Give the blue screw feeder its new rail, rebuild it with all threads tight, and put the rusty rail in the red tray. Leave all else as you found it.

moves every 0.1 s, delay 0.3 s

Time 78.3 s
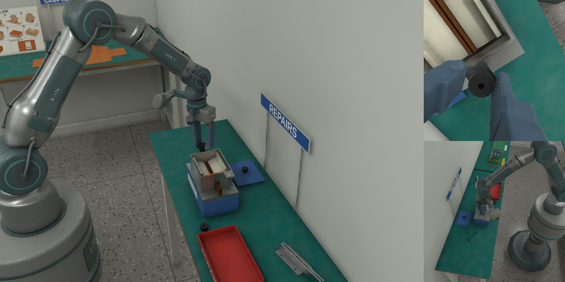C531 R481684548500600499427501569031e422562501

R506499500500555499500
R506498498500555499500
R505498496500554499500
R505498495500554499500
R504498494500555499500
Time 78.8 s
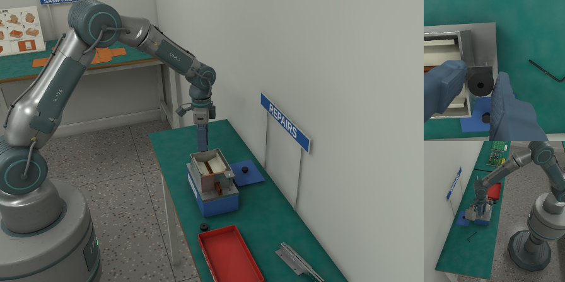C531 R485685549500600500533500594031e424564502

R503499493500555499500
R502499493500554499500
R500498492500554500500
R499498492500555500500
R497499492500555500500
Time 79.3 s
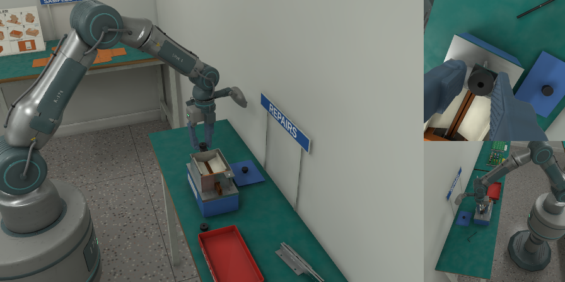C531 R488685546500600500596500529031e425564500

R496499493500551500500
R497498496499531500500
R499499498499510500500
hold
hold
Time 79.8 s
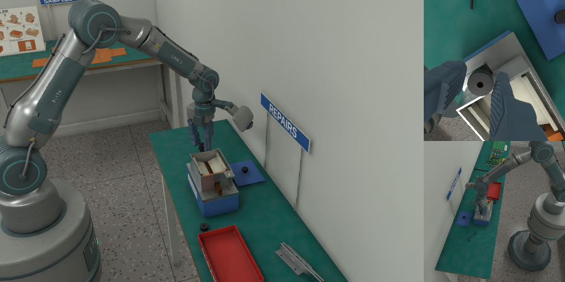C531 R487684543500600501577501437031e424563499

R498498499500500500497
R497498500500500499490
hold
hold
hold
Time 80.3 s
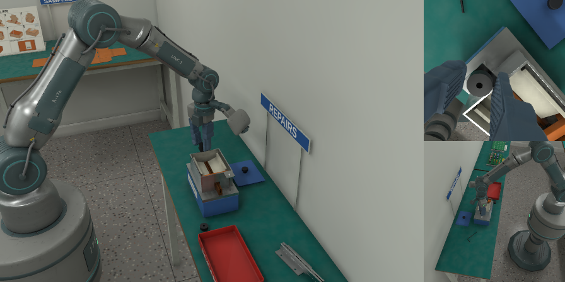C531 R487685543500600500575500434031e424563499

R500499499500496500500
R501499501500477500496
R502498503500456500500
R502498504501447501500
R500498505501446501500
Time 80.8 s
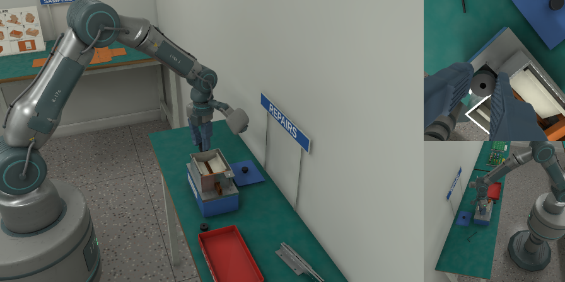C531 R487685544501600500584499446024e424563499

R499498505501445500500
R498498505501445500500
R497498504501446500500
R495498504501446500500
R494498503501445501500
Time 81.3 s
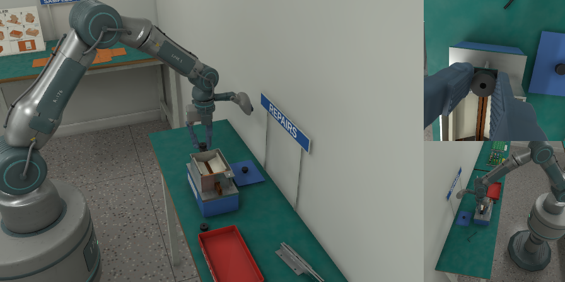C531 R487685546500600499594500535024e424564501

R494498502500445501500
R493498500500445501500
R493498499500445501500
R493498498500446501500
R493498496500446501500
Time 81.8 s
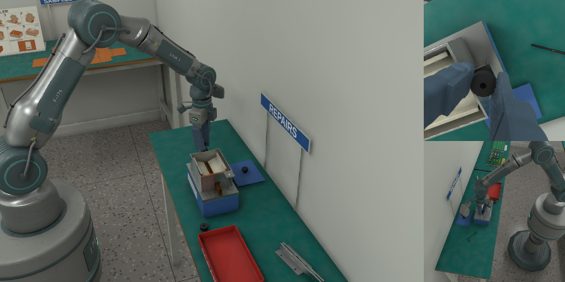C531 R485685548501600500517500599024e423563501

R493498495500445501500
R494498494500445501500
R495498493499446501500
R496498492499446500500
R498498492499446500500
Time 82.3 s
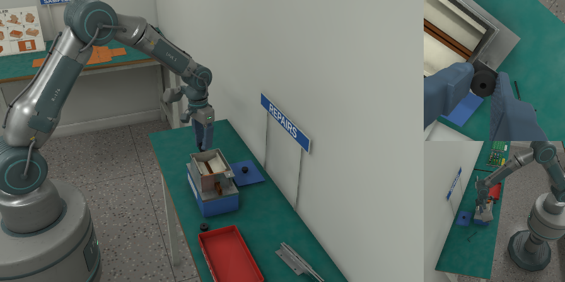C531 R482685547501600501423500564024e421561500

R499498492499445500500
R500498492499445500500
R502498492499446500500
R503498493499446499500
R504498494499445499500
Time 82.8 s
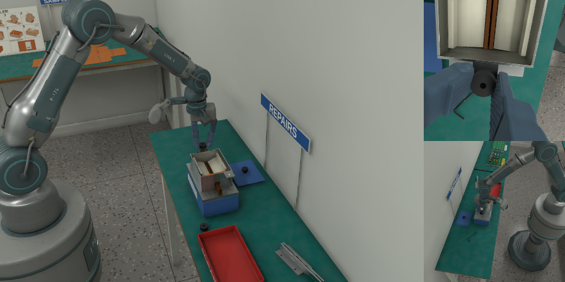C531 R481684544500600501406500465024e421561499

R505498495500445499500
R505498496500446499500
R505498498500446499500
R505498499500449499500
R503498499500468499500
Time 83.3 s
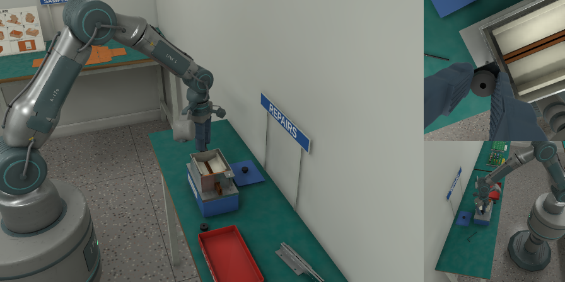C531 R483684542500600501483501402024e422561498

hold
hold
R500498498500500500500
hold
hold
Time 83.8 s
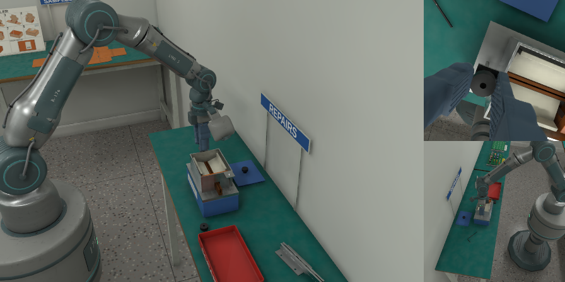C531 R485684543500600500541500409024e423562498

R500498497500500500510
R500498496500504500507
R498498496500524500500
R495498495500545500500
R492499498500554500500
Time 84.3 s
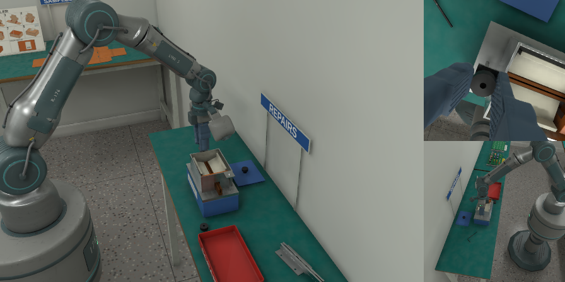C531 R485684542500600500540500408024e423562498

R492499501500555500500
R493499502500555500500
R493499503500555500500
R494498504500555500500
R496498505500554500500
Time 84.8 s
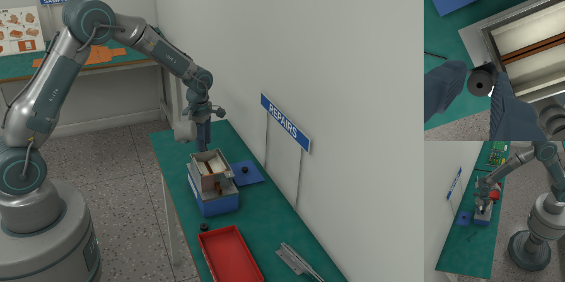C531 R482684542500600500447501415031e421560498

R497498505500554500500
R498499505500555501500
R500499506501555500500
R501499506501555500500
R502498505500555500500
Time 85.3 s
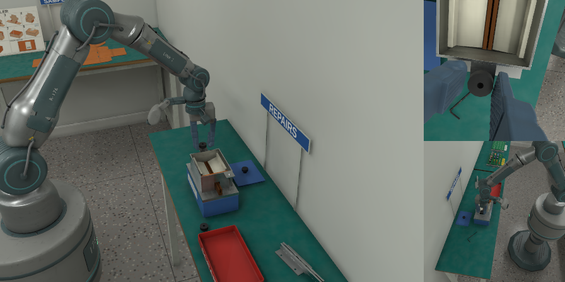C531 R480684545500600499400500503031e421561500

R503498504500554500500
R504499503501554500500
R506499502501555499500
R506499500500555499500
R506499499500554500500
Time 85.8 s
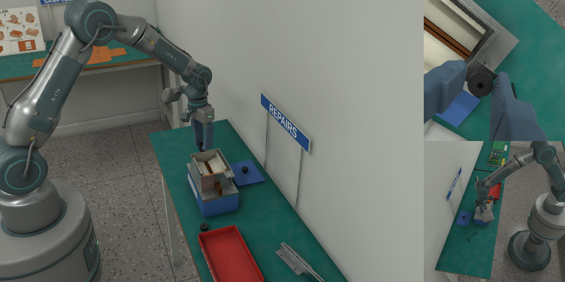C531 R482684549500600500452500588031e422563501

R506498498501554500500
R506498497500555499500
R504498495500555499500
R504498494500555499500
R503498493500554499500
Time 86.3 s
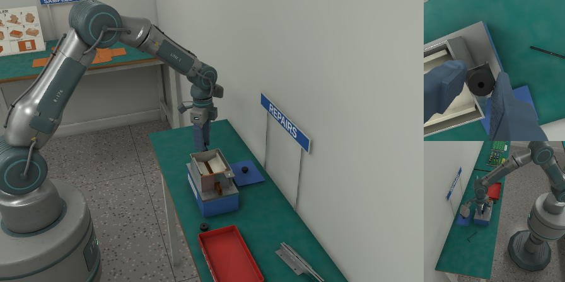C531 R486684548500600500552500585031e424564501

R502499493500554499500
R500499492500555500500
R498498492500555500500
R497498492499554500500
R497499493499550500500
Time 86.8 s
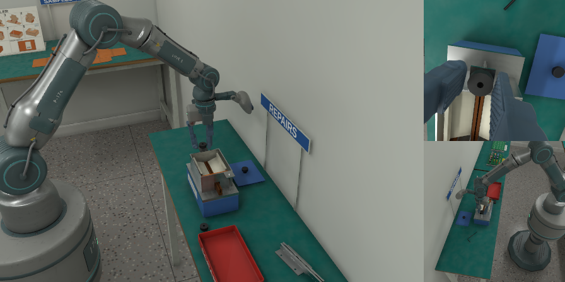C531 R488684545500600500600500498031e425564500

R497499496500532500500
R498499498
hold
hold
R499499500499500500497
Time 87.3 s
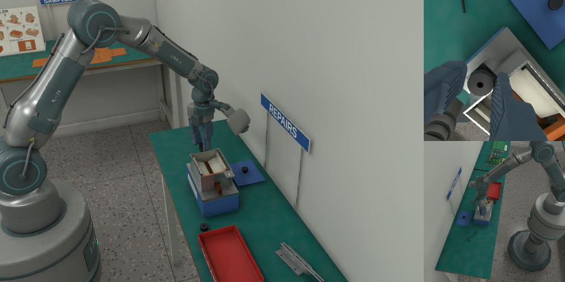C531 R487684543500600501575500434031e424563498

R499499500499500499491
hold
hold
hold
R499498499501496500494
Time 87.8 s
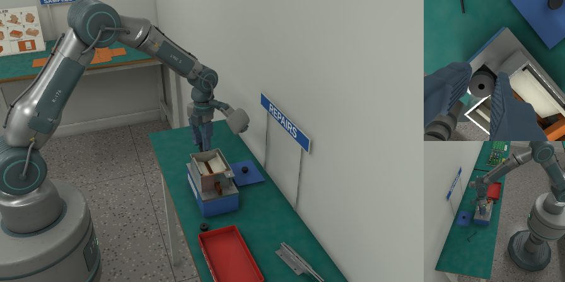C531 R487685543501600499575499434025e424563499

R500498501501476501500
R501498503500456501500
R501498504500446500500
R500498504501445500500
R499498504501445500500
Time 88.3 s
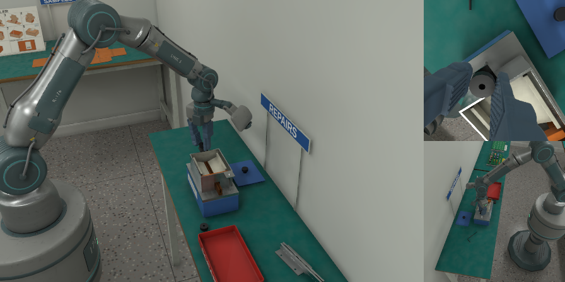C531 R487685544500600499593500463025e424563500

R498498504501445501500
R497498503501445501500
R496498503500445501500
R495498502500445501500
R494498501500445501500
